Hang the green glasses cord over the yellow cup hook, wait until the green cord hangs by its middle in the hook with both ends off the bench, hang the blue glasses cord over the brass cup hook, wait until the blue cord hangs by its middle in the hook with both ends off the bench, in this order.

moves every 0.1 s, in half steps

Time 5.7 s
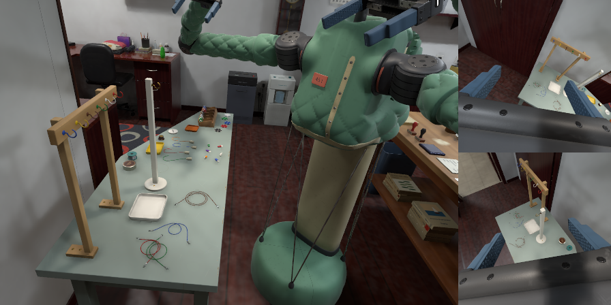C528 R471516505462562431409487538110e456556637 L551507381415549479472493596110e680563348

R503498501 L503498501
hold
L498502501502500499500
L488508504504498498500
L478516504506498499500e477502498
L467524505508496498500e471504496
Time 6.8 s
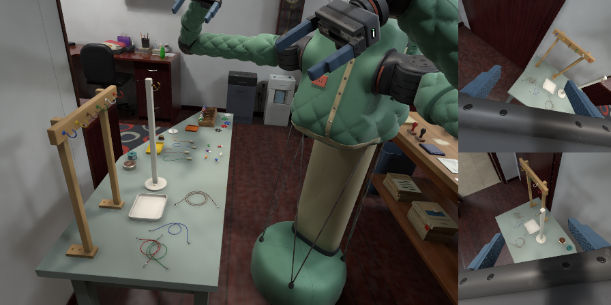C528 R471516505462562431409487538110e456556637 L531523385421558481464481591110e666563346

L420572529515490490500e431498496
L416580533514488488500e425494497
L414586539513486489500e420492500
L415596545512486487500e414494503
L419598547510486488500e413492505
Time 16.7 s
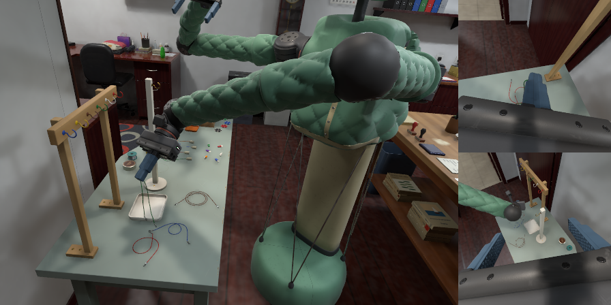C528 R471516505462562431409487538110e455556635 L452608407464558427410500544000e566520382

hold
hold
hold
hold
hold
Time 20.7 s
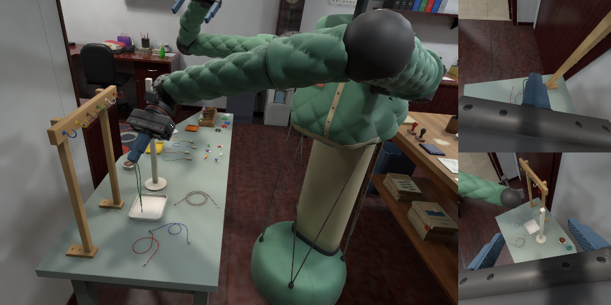C528 R471516505462562431409487538110e455556636 L450591402470560426407500537000e569510382

L495394476506486499500
L489396474506486499500
L484400472505486497500
L472412471505486497500
L467432474505488497500
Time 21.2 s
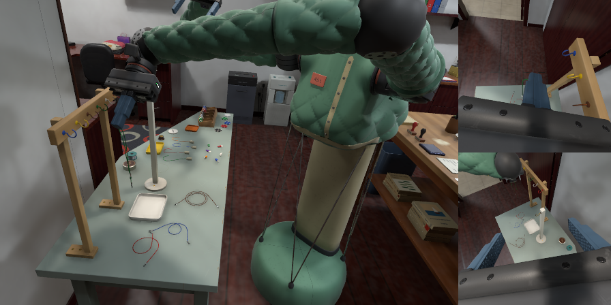C528 R471516505462562431409487538110e455556635 L446563395482565426403500524000e570501385

L471450479504492500500
L481468485503496501500
L494482492500498500500
hold
hold
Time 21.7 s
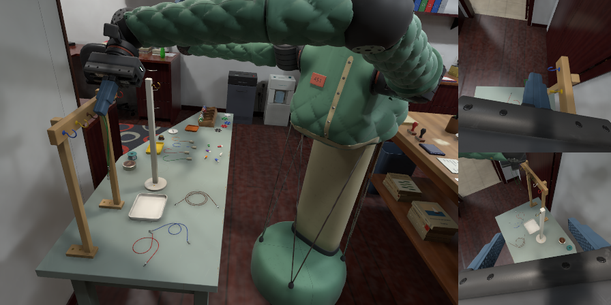C528 R471516505462562431409487538110e455556635 L440556391486567427402501519000e567500388

hold
hold
hold
hold
hold
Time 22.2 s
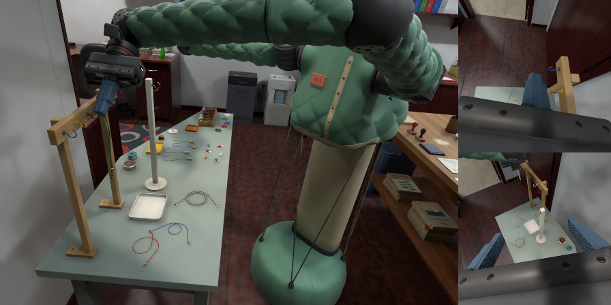C528 R471516506462562431409487538110e455556635 L440556391486567427402501519000e567500388

hold
L504496500
hold
hold
hold
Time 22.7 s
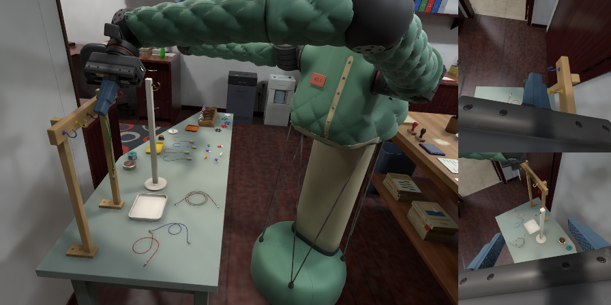C528 R471516505462562431409487538110e455556635 L440556391486567427402501519000e567500388

hold
hold
hold
hold
hold
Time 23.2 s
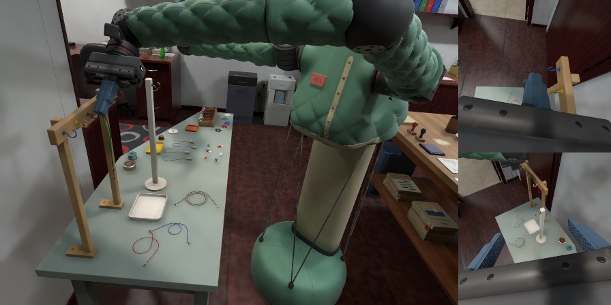C528 R471516505462562431409487538110e455556635 L440556391486567427402501519000e567500388

hold
hold
hold
L493498508501510502500
L481500516501518502500
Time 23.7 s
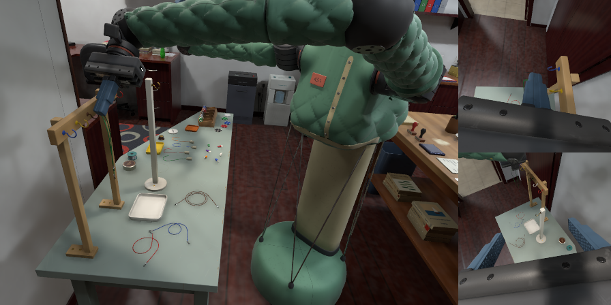C528 R471516505462562431409487538110e455556635 L440556392484567428402500522000e567500388

L469498513500516500500
L464498505
L461498502
L465498502
L474496497
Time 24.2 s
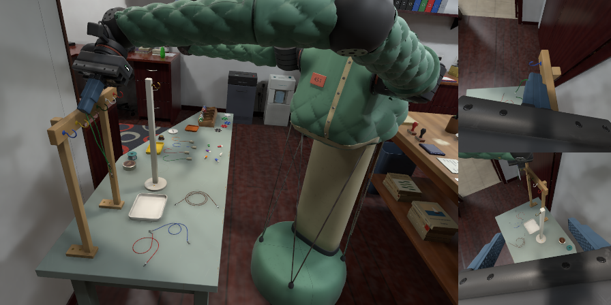C528 R471516506462562431409487538110e455556635 L430557394480567429404501528000e562503393

L484496490
L494496483e479512517
L498496474
L503496470
L505500470
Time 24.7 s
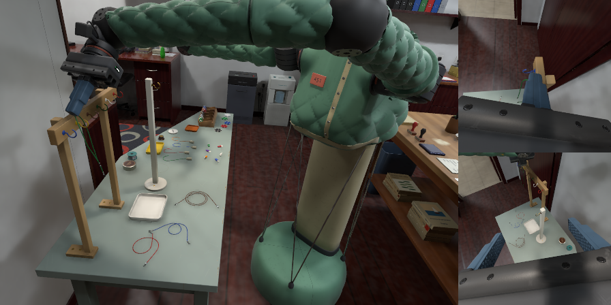C528 R471516505462562431409487538110e454556635 L427557389479567429404501528000e561503393

L512500479
L515502490
L517506498
L514510502
L510512502
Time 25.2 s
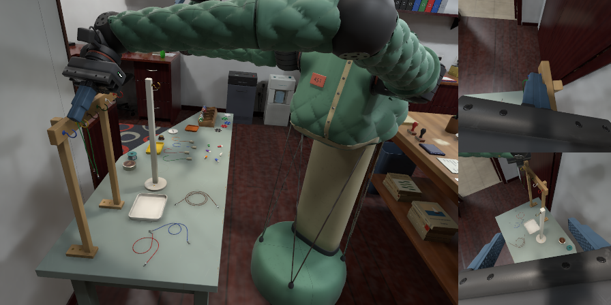C528 R471516506462562431409487538110e455556635 L429559386479567429404500528000e563504391

L507512501
L504510504
L505504506
L505500506
hold
